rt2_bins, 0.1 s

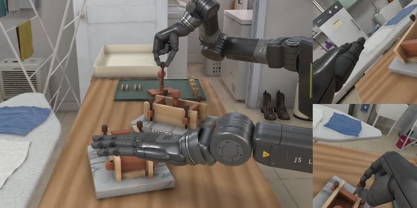R 490 -301 208, 21 22 -95, 82 -57 5, 3, tips 16 34 124, 16 59 125, 7 45 63, -10 43 56, -22 41 51. L 680 195 110, 39 -29 -88, -70 52 -48, 29, tips 55 -104 74, 26 -141 101, 4 -155 100, -17 -145 97, -40 -123 85. Base. Camera 806 837 506, -23 -91 -35, -97 25 0

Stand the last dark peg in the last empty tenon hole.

0 139 143 128 128 128 132 255 128 128 128 128 128 128 128 128 128 128 128 128 128 128 128 128 128 128 128 128 128 177 128 128 128 128 128 128 128 128 128 128 128 128 128 128 128 128 128 128
